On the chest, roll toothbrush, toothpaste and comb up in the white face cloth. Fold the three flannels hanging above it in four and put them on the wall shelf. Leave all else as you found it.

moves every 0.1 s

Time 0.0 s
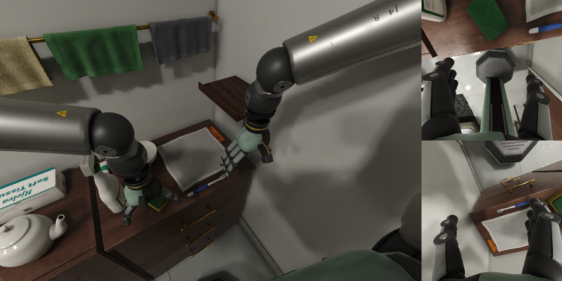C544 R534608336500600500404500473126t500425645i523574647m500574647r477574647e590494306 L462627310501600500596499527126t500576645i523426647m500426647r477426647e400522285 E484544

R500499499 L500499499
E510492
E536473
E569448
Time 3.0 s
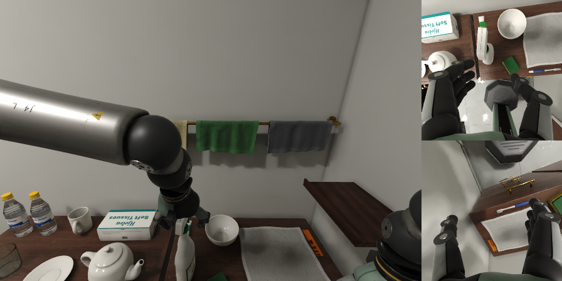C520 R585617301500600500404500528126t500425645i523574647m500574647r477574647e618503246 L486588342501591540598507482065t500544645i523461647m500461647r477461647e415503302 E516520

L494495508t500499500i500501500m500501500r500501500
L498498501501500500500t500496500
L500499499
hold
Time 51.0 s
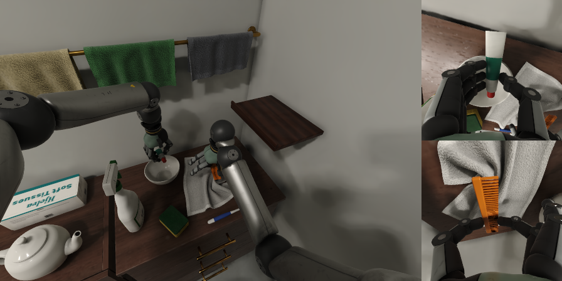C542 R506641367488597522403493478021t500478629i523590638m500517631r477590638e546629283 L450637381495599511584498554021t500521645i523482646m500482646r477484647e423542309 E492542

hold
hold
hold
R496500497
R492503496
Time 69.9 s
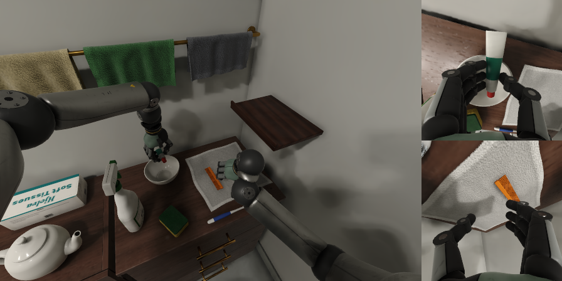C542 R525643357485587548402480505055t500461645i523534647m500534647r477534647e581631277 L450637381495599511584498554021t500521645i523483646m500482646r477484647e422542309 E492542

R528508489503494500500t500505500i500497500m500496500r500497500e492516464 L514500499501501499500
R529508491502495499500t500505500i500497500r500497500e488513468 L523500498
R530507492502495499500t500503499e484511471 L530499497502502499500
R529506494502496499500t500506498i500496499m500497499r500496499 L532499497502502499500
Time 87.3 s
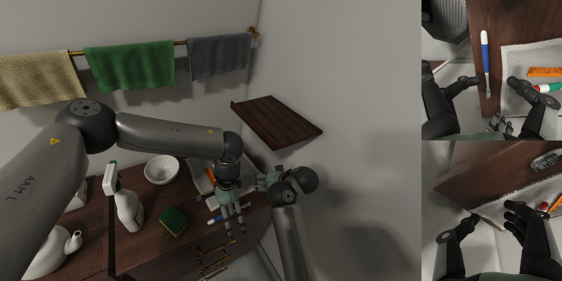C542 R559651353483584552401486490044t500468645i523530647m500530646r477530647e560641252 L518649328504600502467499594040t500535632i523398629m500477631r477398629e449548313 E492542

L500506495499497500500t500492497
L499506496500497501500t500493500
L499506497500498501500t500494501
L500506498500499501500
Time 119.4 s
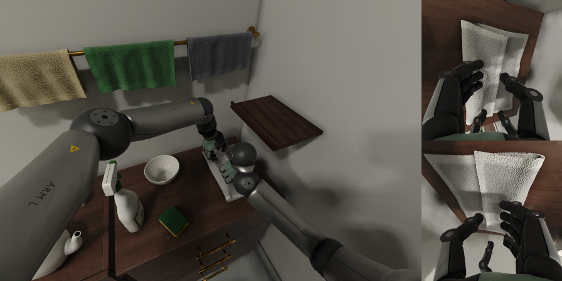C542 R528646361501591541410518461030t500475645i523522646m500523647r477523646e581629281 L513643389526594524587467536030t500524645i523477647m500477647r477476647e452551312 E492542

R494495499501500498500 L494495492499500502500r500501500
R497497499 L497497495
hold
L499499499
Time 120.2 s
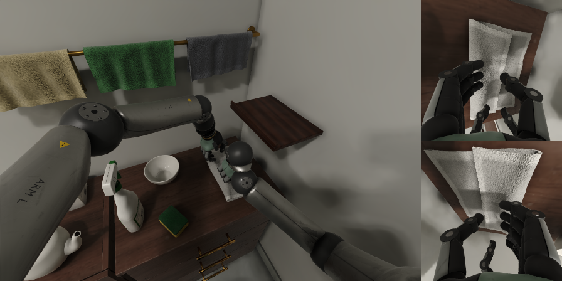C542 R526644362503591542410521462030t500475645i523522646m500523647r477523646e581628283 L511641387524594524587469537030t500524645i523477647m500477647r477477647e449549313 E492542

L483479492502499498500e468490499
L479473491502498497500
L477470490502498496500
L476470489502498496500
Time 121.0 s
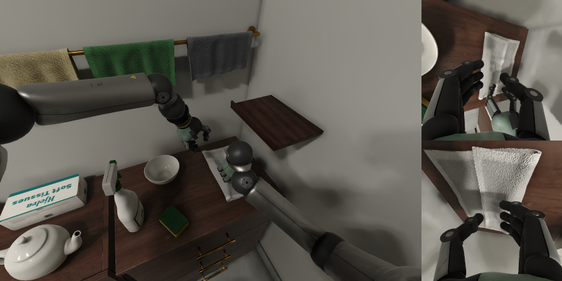C542 R526644362503591542410521462030t500475645i523522646m500523647r477523646e582628283 L493616380532589531581457540030t500524645i523477647m500477647r477477647e416536306 E492542

L476470490502498494500
L476469491502499494500
L477471491501499494500
L479472491501498494500
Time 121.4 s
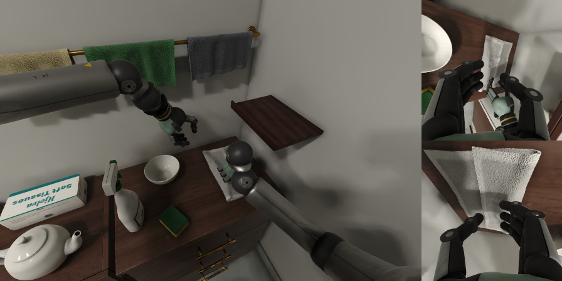C542 R526644362503591542410521462030t500475645i523522646m500523647r477523646e582628283 L483605377539586534576449540030t500524645i523477647m500477647r477477647e401533298 E492542

L483478493501498495500
L488483495500499496500
L494491497
hold
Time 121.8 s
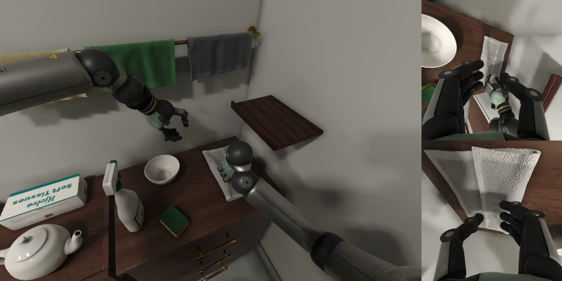C542 R526644362503591542410521462030t500475645i523522646m500523647r477523646e582628283 L477596374544582536571444542030t500524645i523477647m500477647r477477647e394532293 E492542

hold
hold
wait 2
R500499499
L502500499
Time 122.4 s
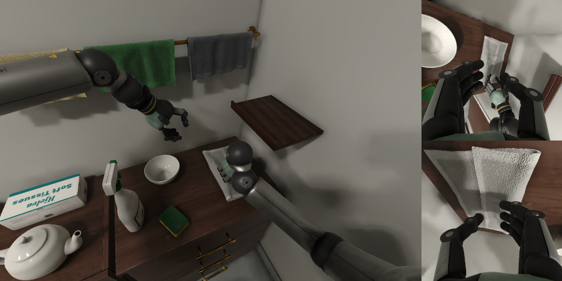C542 R526644362503591542410521462030t500475645i523522646m500523647r477523646e582628283 L477596374544583536572444542030t500524645i523477647m500477647r477477647e394532293 E492542

hold
hold
hold
R501499499 B499500501
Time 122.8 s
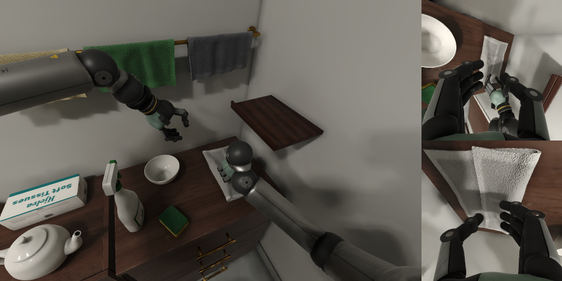C542 R526644362503591542410521462030t500475645i523522646m500523647r477523646e582628283 L477596374544583536572444542030t500524645i523477647m500477647r477477647e394532293 E492542

R504499501500501500500 B498500504
R508499502500502500500 B496500508
R511499503500503500500 B494499512
R514499504500503500500 B492499515
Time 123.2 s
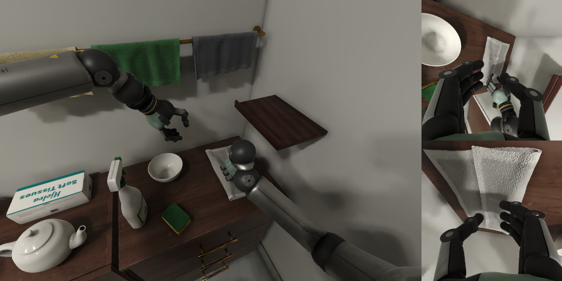C542 R530644363504591542409521465030t500475645i523522646m500523647r477523646e583628283 L477596374544583536572444542030t500524645i523477647m500477647r477477647e395532294 E492542

R517498504500503500500 B490499518
R519499505500504500500 B489499520
R518499505501504500500 B490499520
R518499505501504499500 L500499499 B490499520
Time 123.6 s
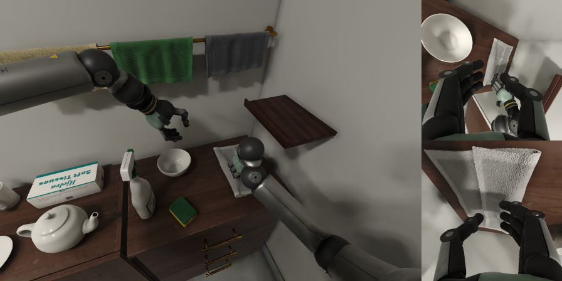C542 R538644366506591542407521470030t500475645i523522646m500523647r477523646e585628282 L477596374544582536572444542030t500524645i523477647m500477647r477477647e395532295 E492542

R517500505500504499500 B490499519
R516499504500504500500 B491499517
R513499501 B493499514
R510499501500502500500 B495500511
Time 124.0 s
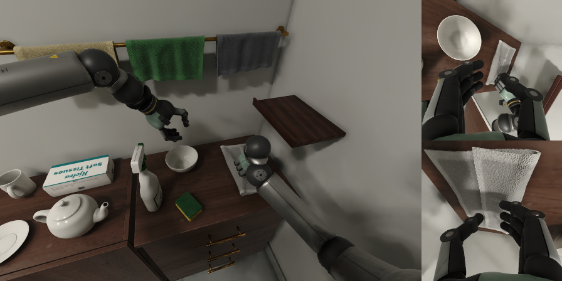C542 R544644368509591541406521474030t500475645i523522646m500523647r477523646e586628281 L477596375544583536572444542030t500524645i523477647m500477647r477477647e395532294 E492542

R506499501 B497500507
hold
hold
hold
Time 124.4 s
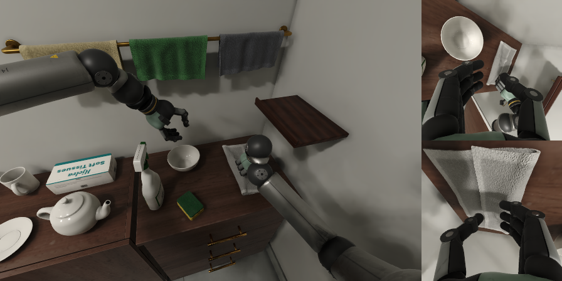C542 R545644368509591541405521475030t500475645i523522646m500523647r477523646e586628281 L477596374544583536572444542030t500524645i523477647m500477647r477477647e394532293 E492542

R500499499
hold
hold
hold
hold
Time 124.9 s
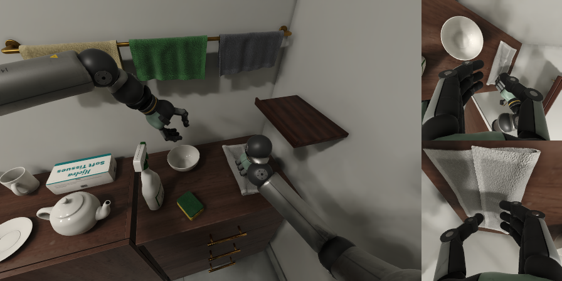C542 R545644368509591541405521475030t500475645i523522646m500523647r477523646e586628281 L477596374544583536572444542030t500524645i523477647m500477647r477477647e394532293 E492542

Re491506494
Re485510489
Re484510488
Re483509489
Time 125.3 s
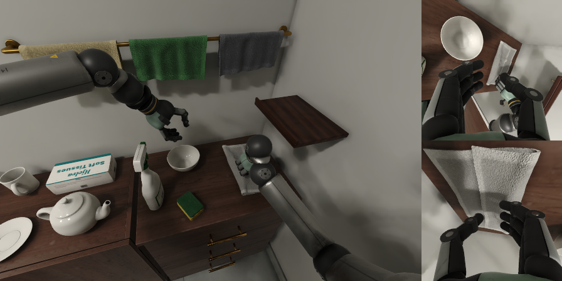C542 R545644368509591541405521475030t500475645i523522646m500523647r477523646e582631277 L477596374544583536572444542030t500524645i523477647m500477647r477477647e394532293 E492542

Re482509490
Re482508491
Re482506493
Re481505494
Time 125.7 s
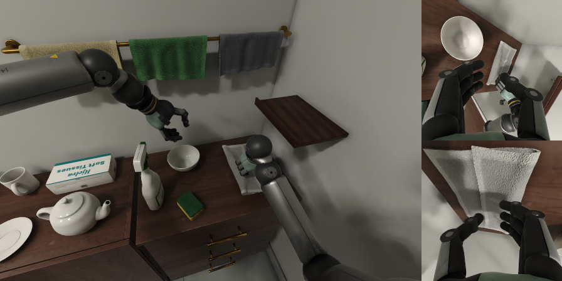C542 R545644368509591541405521475030t500475645i523522646m500523647r477523646e574635273 L477596374544583536572444542030t500524645i523477647m500477647r477477647e394532293 E492542

R500500498e481504495
Re480503497
Re480502499
Re480501500
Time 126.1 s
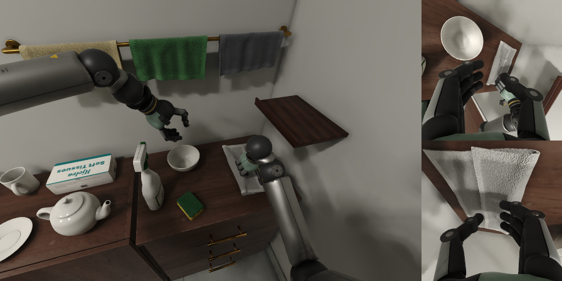C542 R545644368509591541405521475030t500475645i523522646m500523647r477523646e566636270 L477596374544583536572444542030t500524645i523477647m500477647r477477647e394532293 E492542

Re479500502
Re479499503
R500500499m500499500e479498504
R501501500t500502500i500499500r500499500e488498503
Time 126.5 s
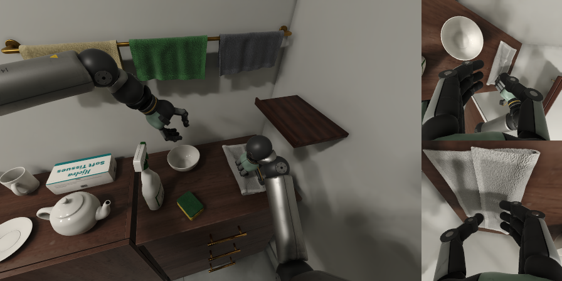C542 R545644368509590542405521475030t500475645i523522646m500523647r477523646e556636271 L477596374544583536572444542030t500524645i523477647m500477647r477477647e394532293 E492542

R504502503502499500500t500500501i500501500r500500501
R507503506504499501500t500500501i500500501r500499500
R509505507505499501500t500501500
R510505509506498501500t500501500i500499500
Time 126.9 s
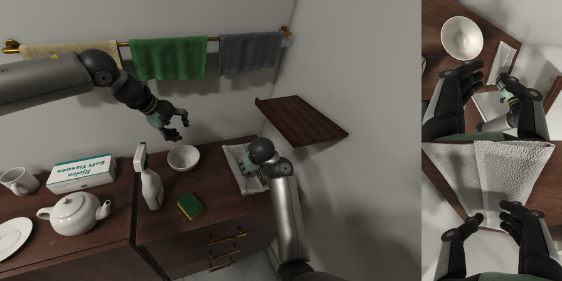C542 R548646371508588546406522475029t500476645i523523647m500522647r477522647e559637270 L477596374544583536572444542030t500524645i523477647m500477647r477477647e394532293 E492542

R510505510507498501500
R509506510506499501500
R509506509505499501500
R508506510504499502500
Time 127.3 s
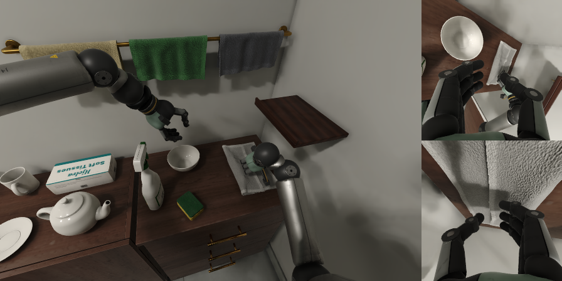C542 R552649376506584554406523475028t500477645i523522647m500522647r477522646e569637269 L477596374544583536572444542030t500524645i523477647m500477647r477477647e394532293 E492542

R508506511503499505500
R507505510501499507500
R506505508500500509500
R505504507500500510500
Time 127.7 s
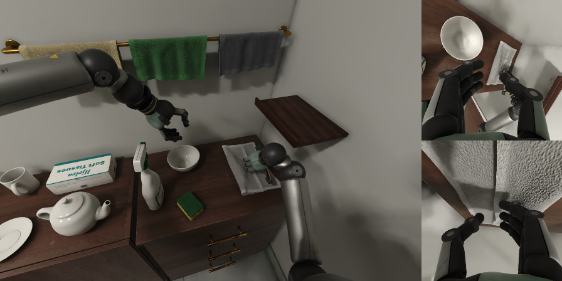C542 R555652381497583555404513475028t500477645i523522647m500522647r477522646e564637269 L477596374544583536572444542030t500524645i523477647m500477647r477477647e394532293 E492542

R504504506499500510500
R504503506498500510500
R504502505498500510500
R503502506498500509500
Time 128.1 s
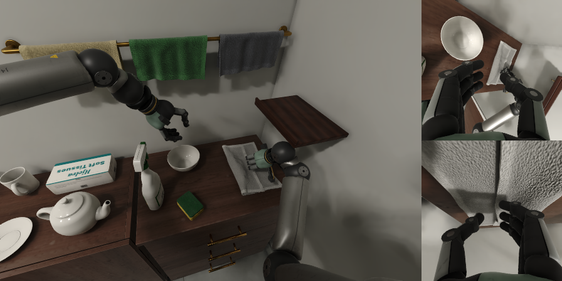C542 R556653384483583553403497474028t500477645i523522647m500522647r477522646e548634275 L477596374544583536572444542030t500524645i523477647m500477647r477477647e394532293 E492542

R503502506497500509500
R504501506496500509500
R503501507495500509500
R503501507495500508500
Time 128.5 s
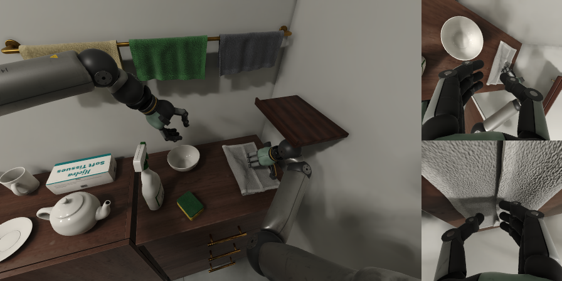C542 R557655387472583548405482474028t500477645i523522647m500522647r477522646e539626285 L477596374544583536572444542030t500524645i523477647m500477647r477477647e394532293 E492542

R502500506494499508500
R502500505493499507500
R501499505493499507500
R501499503494499505500
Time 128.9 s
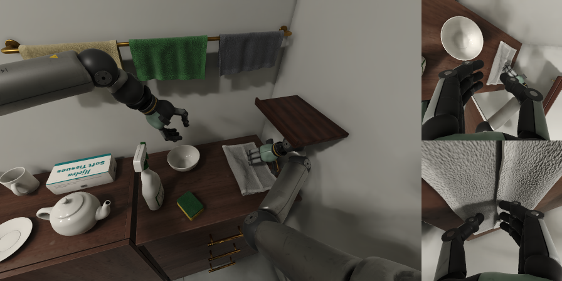C542 R557655390461583540408469475028t500477645i523522647m500522647r477522646e538619295 L477596374544583536572444542030t500524645i523477647m500477647r477477647e394532293 E492542

R501499502496500504500
R501499500498500502500
R500499499
hold
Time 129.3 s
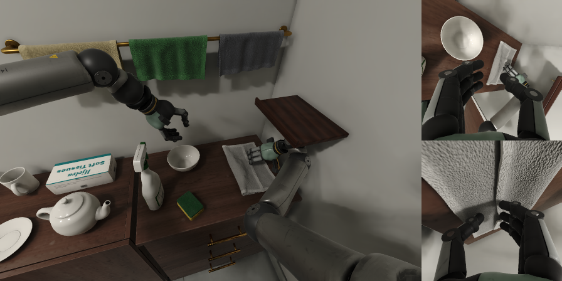C542 R557655390458583536410465476028t500477645i523522647m500522647r477522646e539616298 L477596374544583536572444542030t500524645i523477647m500477647r477477647e394532293 E492542

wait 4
R501499499
hold
hold
hold
R500500499
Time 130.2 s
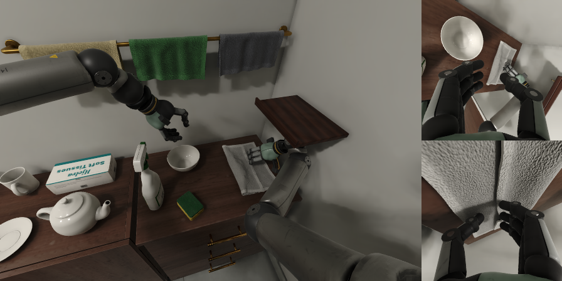C542 R558655390458583536410465476028t500477645i523522647m500522647r477522646e539617298 L477596374544583536572444542030t500524645i523477647m500477647r477477647e394532293 E492542

R501502499
R501504499
R500504499
R500503498500500501500
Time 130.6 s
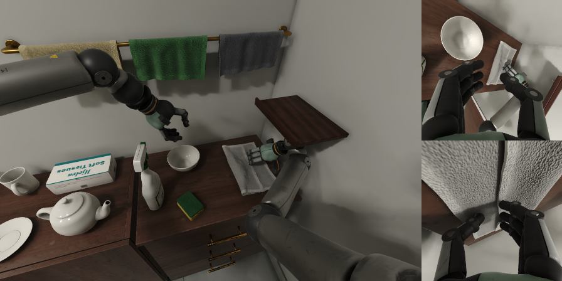C542 R558657391458583536410465476027t500477645i523522647m500522647r477522646e540617298 L477596374544583536572444542030t500524645i523477647m500477647r477477647e394532293 E492542

R500504498t500499500
hold
R500504498499500500500t500497500
hold
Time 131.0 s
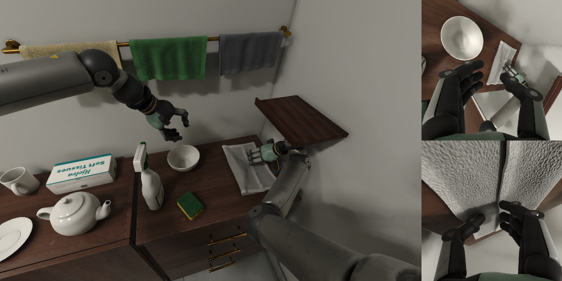C542 R558657391458583536410465476025t500479644i523522647m500522647r477522646e540618298 L477596374544583536572444542030t500524645i523477647m500477647r477477647e394532293 E492542

R499503498t500496501
hold
Rt500493502i500502500m500502500r500502500
R498502498500500496500t500488502i500506500m500505500r500505500
R496502497502500492500t500483501i500511500m500509500r500509500
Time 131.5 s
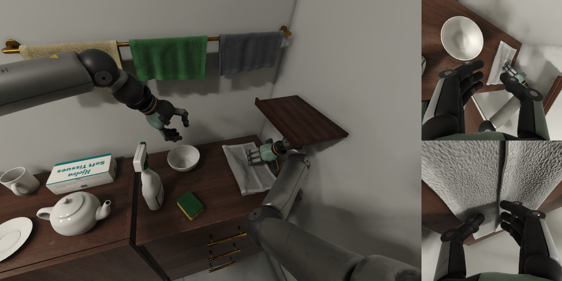C542 R557657391462585537408469476031t500476644i523525647m500525647r477525647e541619296 L477596374544583536572444542030t500524645i523477647m500477647r477477647e394532293 E492542

R496502497502500493500t500478501i500515500m500511500r500511500
R496502497501500495500t500475500i500518499m500511500r500511500
R498502498500500497500t500475500i500516499m500509500r500508500
R498503498500500498500t500479499i500508499r500505500
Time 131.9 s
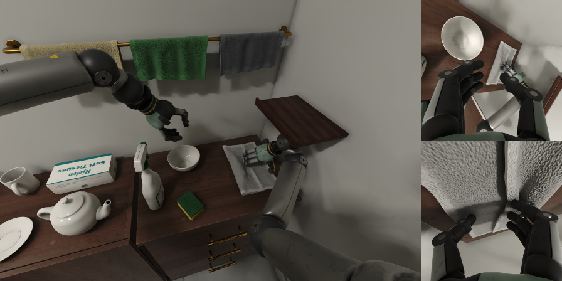C542 R556657390469587539406477475060t500459644i523543646m500537647r477537647e542623292 L477596375544582536572444542030t500524645i523477647m500477647r477477647e395532294 E492542

R498504498500500498500t500482499i500503500
R499504497500500498500m500501500
R499503497500500499500t500503501i500498501m500497500r500497500
R498503498500501499500t500518500i500493500m500492499r500492499
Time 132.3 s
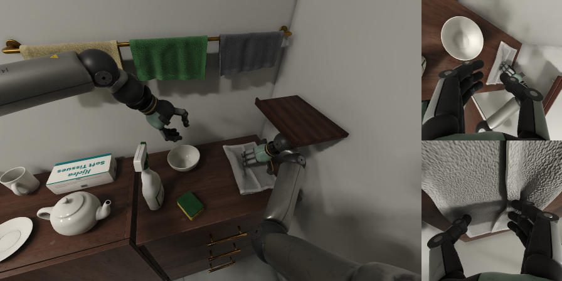C542 R554657390472587540405481475066t500454644i523542646m500537647r477537647e543625289 L477596374544583536572444542030t500524645i523477647m500477647r477477647e395532294 E492542

R498503498500501499500t500531496i500487500m500486498r500486498
R497502498500500499500t500532493i500484498m500485497r500486497
R498501498t500520495i500485498m500488498r500488498
Rt500507500i500489500m500492500r500492500
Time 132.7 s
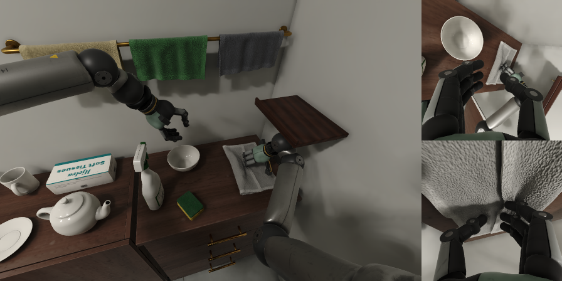C542 R553658389473588540405482475020t500484639i523530645m500521644r477521644e544626288 L477596374544583536572444542030t500524645i523477647m500477647r477477647e395532293 E492542

Rt500498503m500496501r500496501
R501501499t500495503
Rt500496503m500499501r500499501
Rt500496502m500500501
Rt500496502i500496500m500501501r500500501
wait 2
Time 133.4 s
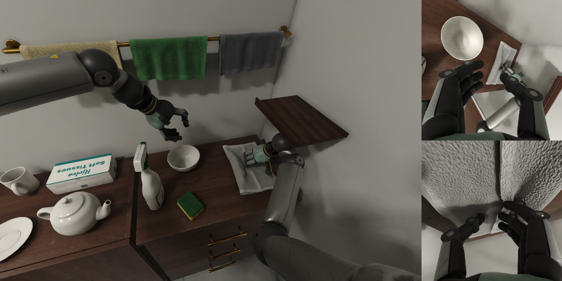C542 R553657389473588540405482475025t500477644i523529646m500519646r477519646e544626288 L477596375544583536572444542030t500524645i523477647m500477647r477477647e395532294 E492542

hold
Rt500498500
Rr500501500
R502502500500500502500
R502502500499500505500
R501502499499500504500
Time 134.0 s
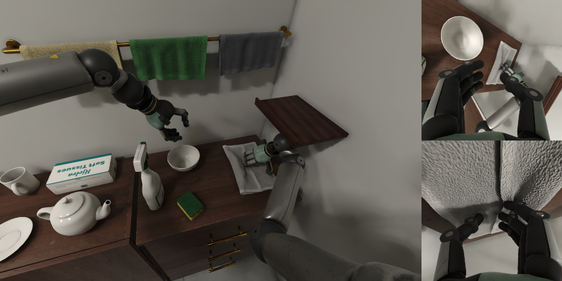C542 R554658390469587539406478475026t500476644i523529646m500519646r477519646e542624290 L477596375544583536572444542030t500524645i523477647m500477647r477477647e395532294 E492542

Ri500496500
hold
Rt500499501
Ri500509500m500508500r500508500
Ri500518501m500515502r500515502
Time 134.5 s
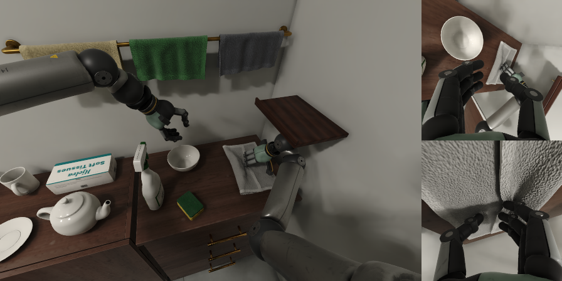C542 R554658390468587539406477475027t500476644i523529646m500521646r477521646e542624290 L477596374544583536572444542030t500524645i523477647m500477647r477477647e395532293 E492542

Rm500518502r500517502
Ri500518500m500518502r500518502
Ri500516499m500518500r500518500
Rm500517499r500517499
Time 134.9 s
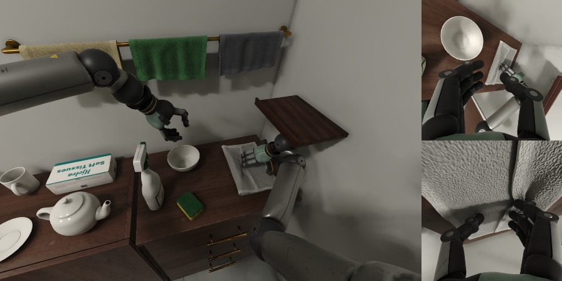C542 R554658389469587539406477475048t500477644i523550647m500543649r477543649e542624290 L477596374544583536572444542030t500524645i523477647m500477647r477477647e394532293 E492542

Rm500515498r500515498
hold
hold
hold
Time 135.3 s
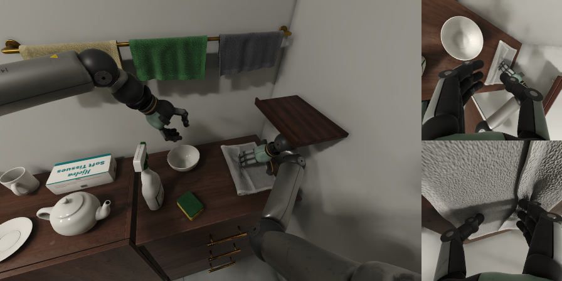C542 R554658389469587539406477475062t500477644i523555647m500556647r477557647e542624290 L477596374544583536572444542030t500524645i523477647m500477647r477477647e394532293 E492542

hold
R499502499501500496500
R499502499502500493500
R499502498501500495500
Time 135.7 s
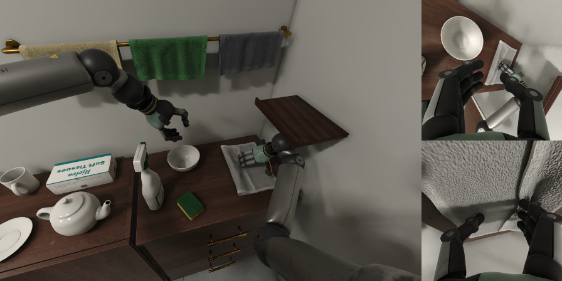C542 R554658389474588540405483475062t500477644i523555647m500557647r477557647e545626288 L477596374544583536572444542030t500524645i523477647m500477647r477477647e394532293 E492542

hold
hold
Ri500507500m500507500r500506500
Ri500504501m500504501r500503501
